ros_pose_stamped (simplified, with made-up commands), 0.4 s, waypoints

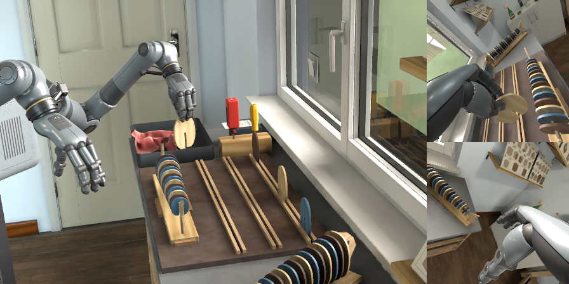R 605 -134 1208, 0 0 -100, 100 0 0, 96, tips 17 -13 122, 29 106 123, 6 107 125, -18 107 121. L 294 559 1088, 13 -3 -99, -92 37 -13, 0, tips 17 -37 123, 24 -54 124, 6 -52 125, -13 -42 57. Base. Camera 1608 -946 1727, -58 73 -34, 79 61 -5
right_pose: {position: {x: 0.6049, y: -0.1343, z: 1.2085}, orientation: {x: -0.707, y: -0.707, z: 0.000, w: 0.001}}
right_gripper: {position: 0.0960}
right_thumb: {thumb_x: 0.0168, thumb_y: -0.0127, thumb_z: 0.1219}
right_index: {index_x: 0.0291, index_y: 0.1060, index_z: 0.1235}
right_middle: {middle_x: 0.0056, middle_y: 0.1070, middle_z: 0.1246}
right_ring: {ring_x: -0.0180, ring_y: 0.1068, ring_z: 0.1211}
left_pose: {position: {x: 0.2943, y: 0.5593, z: 1.0877}, orientation: {x: -0.559, y: 0.826, z: -0.049, w: 0.047}}
left_gripper: {position: 0.0000}
left_thumb: {thumb_x: 0.0169, thumb_y: -0.0375, thumb_z: 0.1229}
left_index: {index_x: 0.0242, index_y: -0.0545, index_z: 0.1242}
left_middle: {middle_x: 0.0056, middle_y: -0.0519, middle_z: 0.1249}
left_ring: {ring_x: -0.0134, ring_y: -0.0416, ring_z: 0.0571}
base: {forward: 0.0000, left: 0.0000, turn_left: 0.000}

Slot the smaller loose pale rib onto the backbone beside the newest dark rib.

right_pose: {position: {x: 0.6047, y: -0.1354, z: 1.2087}, orientation: {x: -0.707, y: -0.707, z: 0.000, w: 0.000}}
left_pose: {position: {x: 0.2282, y: 0.5462, z: 1.0741}, orientation: {x: -0.403, y: 0.913, z: -0.060, w: 0.035}}
left_thumb: {thumb_x: 0.0219, thumb_y: -0.0735, thumb_z: 0.1033}
left_index: {index_x: 0.0227, index_y: -0.0360, index_z: 0.1152}
left_middle: {middle_x: 0.0056, middle_y: -0.0320, middle_z: 0.1127}
left_ring: {ring_x: -0.0133, ring_y: -0.0417, ring_z: 0.0570}
base: {forward: 0.0001, left: 0.0001, turn_left: 0.000}
